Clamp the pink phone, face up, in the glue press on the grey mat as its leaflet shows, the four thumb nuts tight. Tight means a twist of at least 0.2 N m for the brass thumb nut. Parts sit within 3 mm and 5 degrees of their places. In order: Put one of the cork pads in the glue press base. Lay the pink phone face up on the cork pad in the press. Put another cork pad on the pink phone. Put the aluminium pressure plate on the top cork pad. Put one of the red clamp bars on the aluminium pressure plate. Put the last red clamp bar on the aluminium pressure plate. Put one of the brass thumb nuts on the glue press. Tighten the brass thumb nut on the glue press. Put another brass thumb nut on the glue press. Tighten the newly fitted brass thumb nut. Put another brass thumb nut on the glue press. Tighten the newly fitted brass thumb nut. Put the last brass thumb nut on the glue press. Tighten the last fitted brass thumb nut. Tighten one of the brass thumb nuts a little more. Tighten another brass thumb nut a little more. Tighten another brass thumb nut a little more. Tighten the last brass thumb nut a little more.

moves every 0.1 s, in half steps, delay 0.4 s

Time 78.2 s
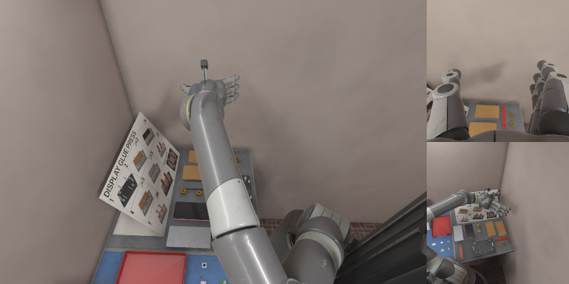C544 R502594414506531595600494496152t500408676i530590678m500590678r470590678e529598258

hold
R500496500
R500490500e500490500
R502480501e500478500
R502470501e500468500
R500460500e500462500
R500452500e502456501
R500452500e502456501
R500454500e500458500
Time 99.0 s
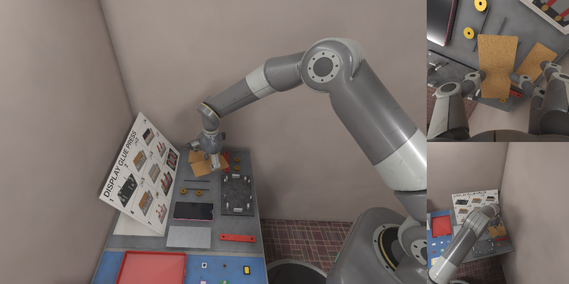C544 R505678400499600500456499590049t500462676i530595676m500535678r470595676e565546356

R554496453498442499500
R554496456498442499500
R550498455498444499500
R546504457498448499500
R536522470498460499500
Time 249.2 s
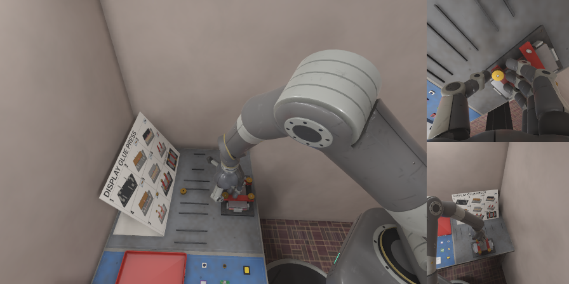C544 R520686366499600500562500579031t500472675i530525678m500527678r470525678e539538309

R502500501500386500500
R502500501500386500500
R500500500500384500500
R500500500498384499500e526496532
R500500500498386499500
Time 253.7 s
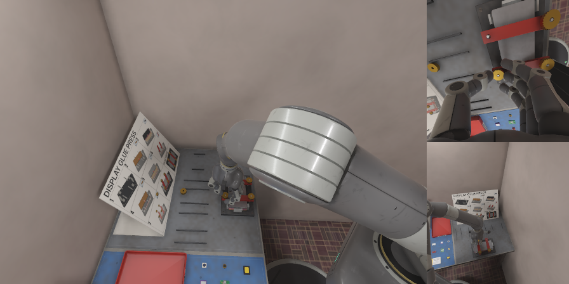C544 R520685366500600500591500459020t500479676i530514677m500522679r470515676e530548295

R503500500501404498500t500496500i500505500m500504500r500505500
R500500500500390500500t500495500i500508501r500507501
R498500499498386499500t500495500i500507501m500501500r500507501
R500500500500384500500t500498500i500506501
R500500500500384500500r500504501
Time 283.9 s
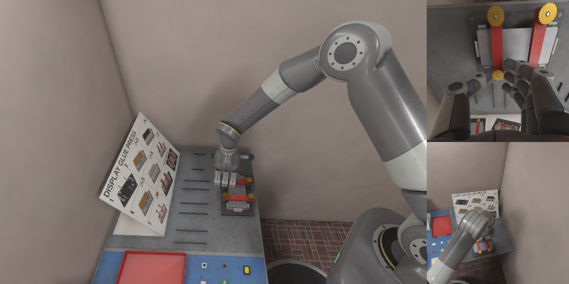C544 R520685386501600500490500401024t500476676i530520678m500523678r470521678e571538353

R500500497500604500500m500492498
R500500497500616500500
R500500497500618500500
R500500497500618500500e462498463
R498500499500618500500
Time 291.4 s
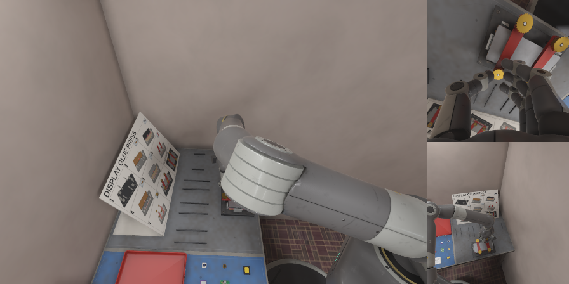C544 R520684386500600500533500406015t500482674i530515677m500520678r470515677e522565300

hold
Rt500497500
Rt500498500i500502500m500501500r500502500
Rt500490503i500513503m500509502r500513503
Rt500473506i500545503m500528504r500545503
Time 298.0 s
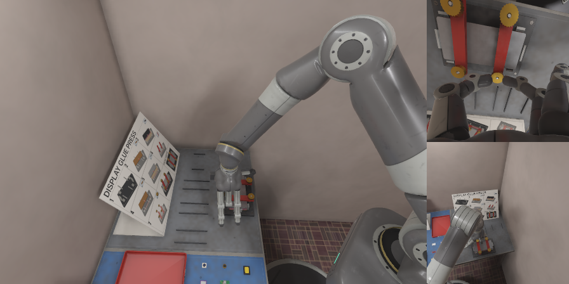C544 R520688366500600500508500400018t500477658i530615665m500519660r470617663e566534346

R500500500500508500500r500494503
R500502500500540500500
R500504500500572500500i500497502r500496502
R500506500500588500500i500497502r500495502
R499510502500592500500
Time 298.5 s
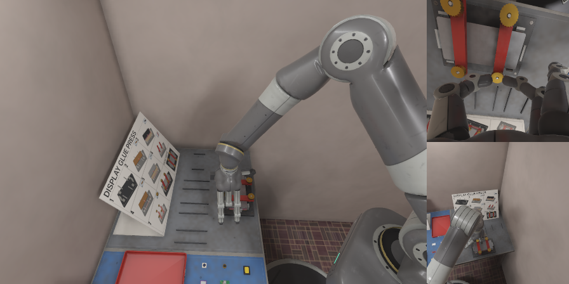C544 R520688366500600500508500400018t500477658i530608670m500519661r470607671e566534346

R499512502500590500500t500513493i500499500r500495502
R499512502500590500500
R500514503498592499500
R500516503498592499500i500497501m500478488r500498501e467510474
R500516503500592500500
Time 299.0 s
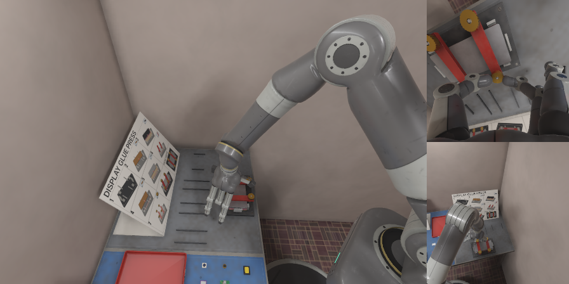C544 R520689366500600500447500415018t500477658i530602674m500519660r470598675e562533341

R502516501500592500500i500496502
R502514501500592500500i500496502
R501514498498590499500
R501514496498582499500
R500514497500568500500
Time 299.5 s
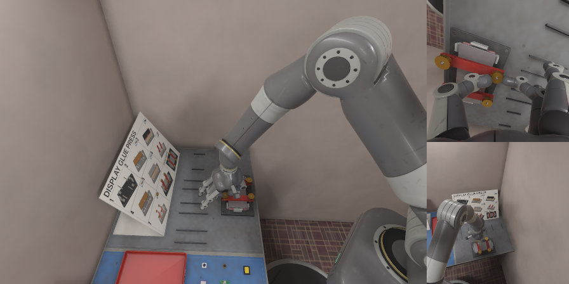C544 R519689366500600500401500484019t500476658i530600674m500519660r470595676e555534333

R499512494500544500500
R495512494500522500500
R497500500500498500500
hold
R498502499
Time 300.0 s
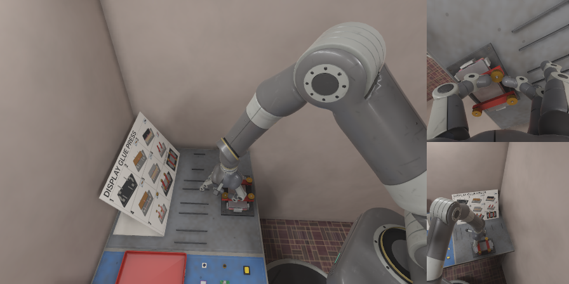C544 R520689367500600500418500558019t500476658i530596676m500518660r470595676e549535327

hold
hold
R500500500
hold
hold
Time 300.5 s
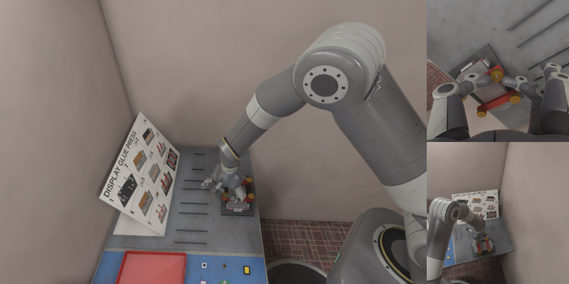C544 R520689367500600500421500562018t500476658i530596676m500518660r470595676e549535327

hold
Rt500513493i500499500m500480489
Rt500506497m500491495
Rt500499500i500501500m500500501
Rt500498500i500501500m500502500
Rt500497500m500503500
Rt500495500m500505500
Rt500494500i500510494m500508500r500511494
Rt500497500i500517490r500519489
Ri500520487r500520488
Ri500516489r500518488
Ri500512491r500513491
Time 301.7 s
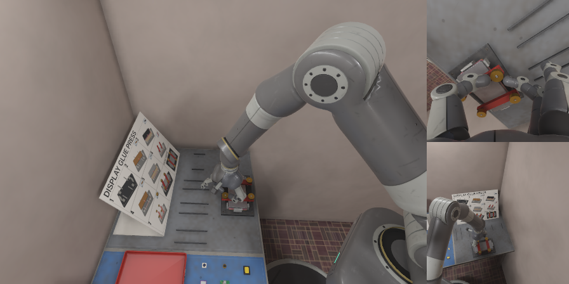C544 R520689367500600500421500562025t500473658i530596676m500521661r470595676e549535327

R499486504500494500500i500508493r500508493
R499466514500484500500i500505496r500504496
R500462536500458500500r500502498
R500472558500430500500i500502499
R500488568498422499500t500501500r500501499
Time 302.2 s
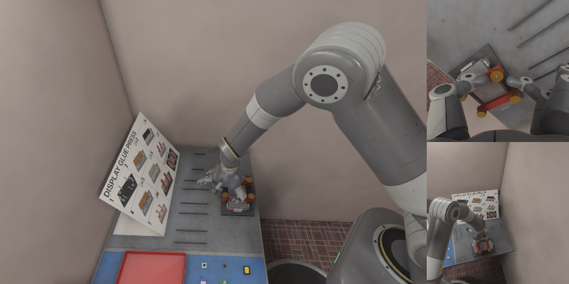C544 R520689367500600500421500561033t500471658i530621660m500527661r470621660e549535327

R500496566498428499500
R499510547500448500500
R499526527502470501500
R500532510500486500500i500501499
R499522504
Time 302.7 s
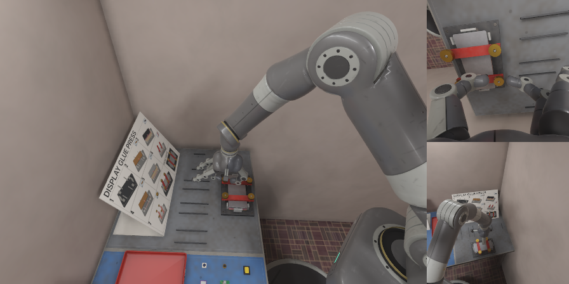C544 R520682381500600500401500512033t500471658i530624657m500527661r470624657e557532334

R500514500
R501510498t500501500m500498500
R501508498t500505500m500494500
hold
R500500500m500494500
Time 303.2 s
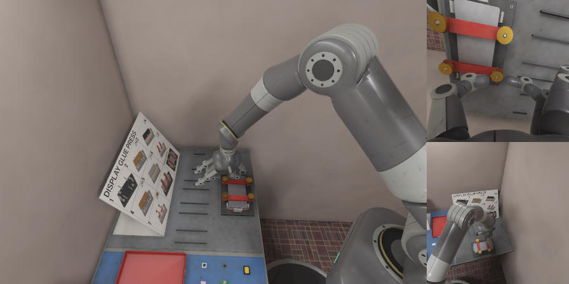C544 R520688386500600499400500491032t500471658i530623658m500527661r470624657e558538342

Rt500503500m500494500
Rt500503500m500494500
Rt500499500m500498500
Rt500502498i500501499m500495497r500499501
Ri500499501r500498502
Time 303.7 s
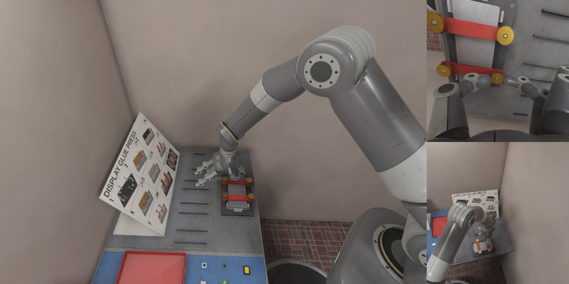C544 R520689386500600500400500492021t500476658i530623659m500521661r470624657e557539343

Rt500504498i500498501m500494497r500497503
Ri500498501r500496503
Ri500499501r500495504
Ri500496503r500495504
hold
Ri500497502r500497502
Ri500499501
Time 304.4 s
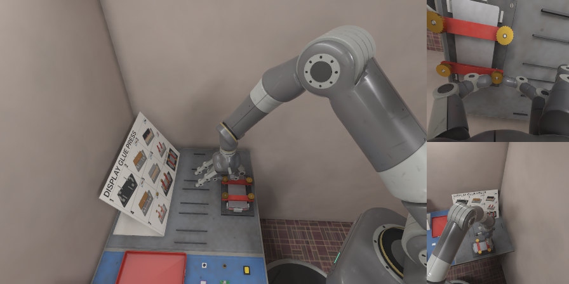C544 R520689386500600500400500492019t500476658i530620661m500518660r470622659e557539343

hold
hold
hold
hold
hold
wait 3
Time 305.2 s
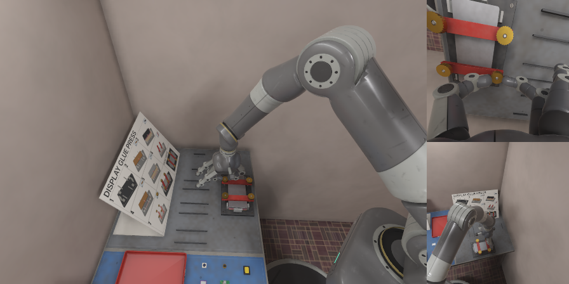C544 R520689386500600500400500492019t500476658i530616664m500518660r470615664e557539343

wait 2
R500502500500528500500
R500504500500566500500
R502506501500584500500
R502508501500590500500t500504498i500499501m500493497r500499502e465510470
R502510501501592498500e462514468
R500512500501592498500t500505498i500498501m500491497r500496503e466516472
R501514498500590500500t500506498i500499500m500490497r500498501e470518474
R503516500500590500500t500504499m500494499
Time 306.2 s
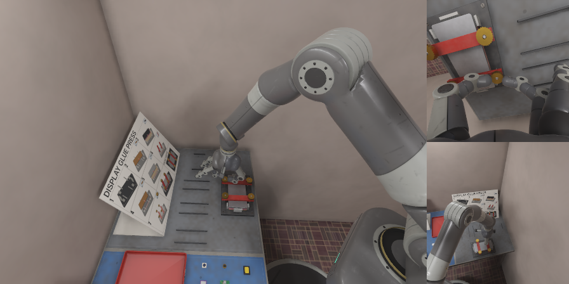C544 R520689386500600500408500540019t500476658i530616664m500519660r470615664e554540340

R501516498500590500500i500499501r500501499
R501516498500592500500i500500501r500501499
R501514498500592500500
R501514498498590499500t500504500i500501499r500502499
R501514498498582499500i500504497
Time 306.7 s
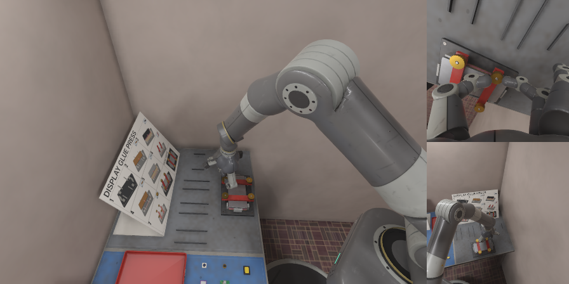C544 R520689386500600500471500596019t500476657i530615665m500518659r470614666e545542331

R501512498500572500500
R501510498501556498500i500501499
R500510500501542498500i500501499m500493498
R497510500500524500500
R499510502500510500500i500499500
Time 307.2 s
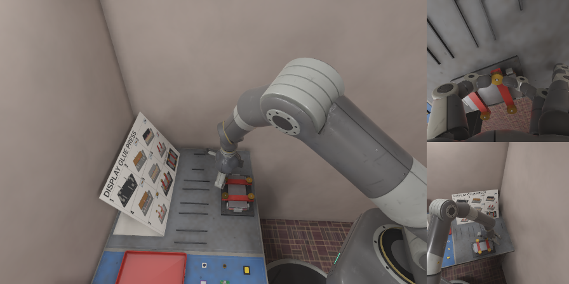C544 R521690386500600499550501586020t500476657i530617664m500519660r470616664e538547324

R500508500
Rt500504499i500497502m500491497r500499501
Ri500497502m500492497
R503488500500494500500t500502500i500499501m500496499r500499500
R510462500500486500500t500499500i500501499m500500501r500500499
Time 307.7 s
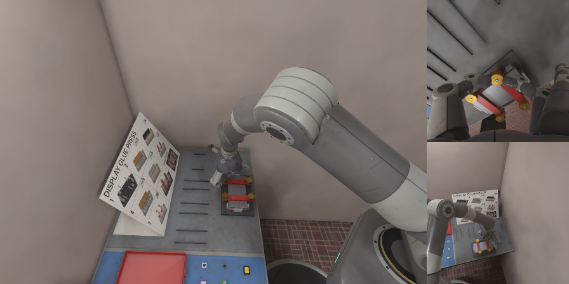C544 R521690386500600500572500570020t500476657i530617663m500519660r470616664e535549321

R533456500500460500500t500498500m500503500r500501499
R558466500500428500500t500494499i500503498m500509500r500504497e547446521
R574480499498412499500t500496500i500506496m500508500r500506496
R575488497498406499500i500507495r500507495
R570494498500412500500i500505496r500506495
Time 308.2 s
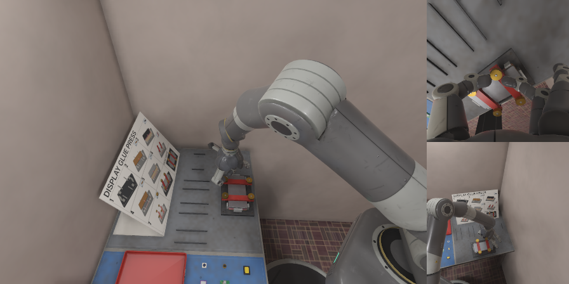C544 R522685386500600500565500576018t500476657i530615664m500517660r470614665e537546320

R561500499500424500500i500503497
R544512499500444497500r500503497
R526528500500468497500
R510532500500486500500i500504497
R504524501r500504496
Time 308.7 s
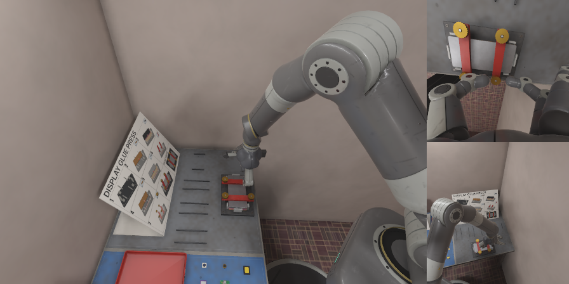C544 R542681386500600500488499599031t500471657i530623658m500526660r470622659e553532329

R501514498i500503497
R500510500t500502500m500499500r500503497
R500508500t500505500m500495500
hold
Rm500495500r500503497
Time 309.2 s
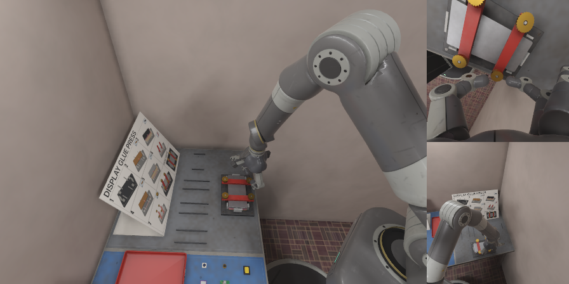C544 R547687386500600500466500594032t500471657i530624657m500526660r470622659e558533336

Rt500503500m500495500
Rm500495500
Rt500503500m500495500
Rt500499500m500499500
R500500500t500504497i500496504m500491495r500502498
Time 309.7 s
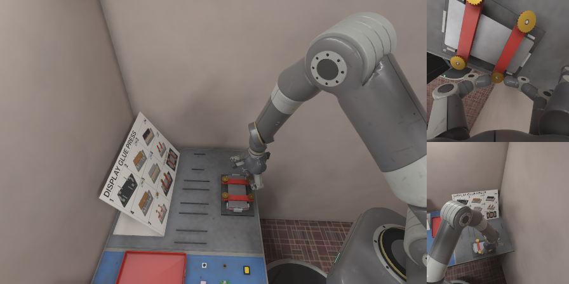C544 R547689386500600500466500594022t500476657i530625657m500521660r470621660e558534337

Rt500509495i500493506m500484491r500498502
Rt500512494i500493506m500480488r500494504
Rt500512494i500492506r500493506
Rt500514493i500492506m500478488r500493505
Ri500492506r500492505
Ri500492505r500492505
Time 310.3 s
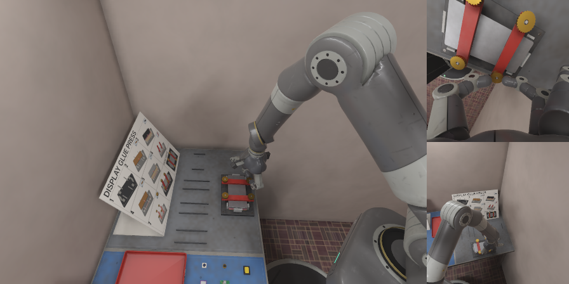C544 R547688386500600500467500594019t500476658i530622659m500518660r470619662e558534337

Ri500492505r500492505
R500502500500528500500i500492505r500492505
R500504500500564500500i500492505
R501508498500584500500
R501510498500590500500
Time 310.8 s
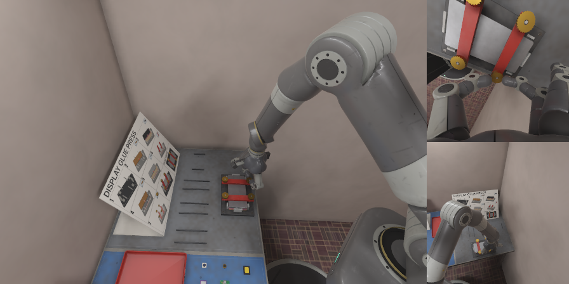C544 R547688386500600500467500594018t500477658i530610668m500518661r470608670e558534337

R500512500500592500500
R500514500498592499500
R501516498498592499500
R501516498501592498500e455534470
R500516497501590498500e456536469
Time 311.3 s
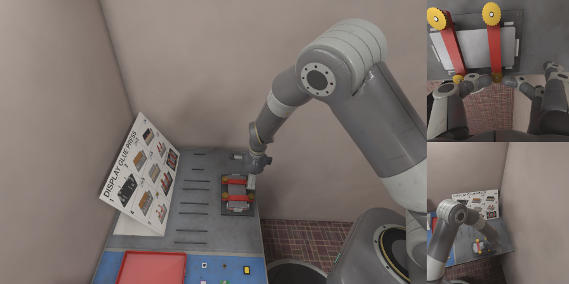C544 R547688386500600500523500597018t500477658i530600674m500518660r470600675e552536333

R500516497500590500500e459538471
R500516497498592499500e461538472
R500516497500592497500
R498516499501584498500
R498516499500572500500
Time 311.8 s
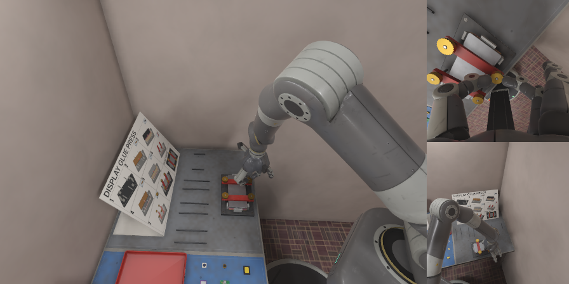C544 R547689386500600500589500545018t500476658i530600675m500518659r470600675e542542325

R498516499498558499500
R498514499498544499500
R498514499500526500500
R498514499500512500500
hold
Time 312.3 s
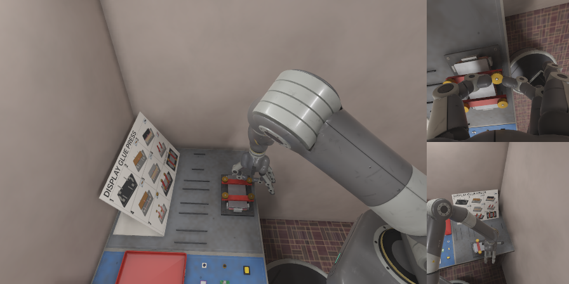C544 R547689385500600500595500468019t500476658i530600675m500518659r470600675e534549318

hold
R498508499t500509496m500485493
R498498499498500499500t500502499m500496499
R499480494498490499500t500499500m500501500
R499462484500474500500t500497500m500503500
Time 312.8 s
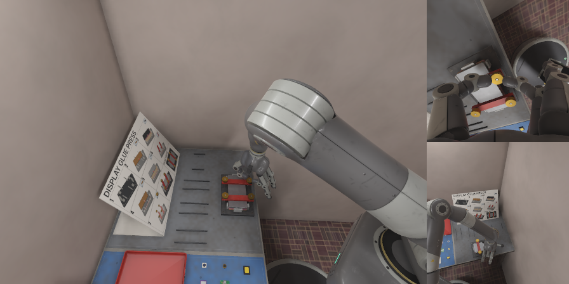C544 R547689385500600500586500450019t500476658i530600675m500519660r470600675e532551316

R500462467502444501500t500495500i500503498m500507500r500503498
R498478453500416500500i500514491m500507500r500513491
R496490446500404497500i500515490r500515491
R497492445500402497500i500516489m500503500r500516489
R499494449500410500500i500513490r500513490
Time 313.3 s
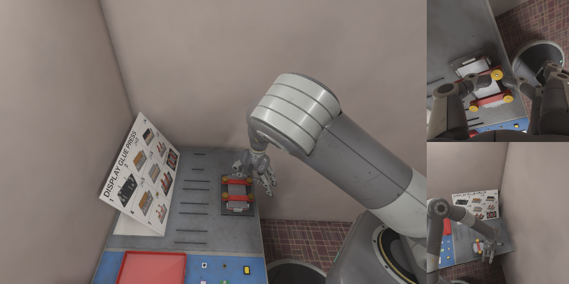C544 R547685384500600499591500459020t500476658i530600675m500519660r470600675e534547314

R499502459500422500500i500510492r500509492
R499518472498448499500r500506495
R499532484498472499500i500503497
R499530494500488500500r500502499
R501522498i500501499
